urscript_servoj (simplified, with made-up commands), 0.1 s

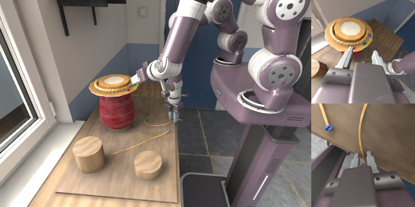R joints -18 41 54 90 58 -2 -85, 303 -117 26, -6 -5 -100, 71 -71 -1, 24. L joints -6 14 33 116 -58 -47 17, 464 10 318, 51 -68 -53, -80 -60 0, 60. Torso joints 807. Base. Camera 358 675 616, 5 -85 -53, -100 -8 2
right: servoj([-0.3151, 0.7166, 0.9395, 1.5795, 1.0159, -0.0382, -1.4831])
right: rq_move(191)
left: servoj([-0.0977, 0.2401, 0.5793, 2.0233, -1.0136, -0.8251, 0.3042])
left: rq_move(93)
set_torso([0.807])
set_base([0.000, 0.000, 0.0000])

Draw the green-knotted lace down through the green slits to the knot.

right: servoj([-0.3155, 0.7222, 0.9359, 1.5789, 1.0162, -0.0379, -1.4829])
right: rq_move(255)
left: servoj([-0.0974, 0.2412, 0.5791, 2.0223, -1.0141, -0.8251, 0.3047])
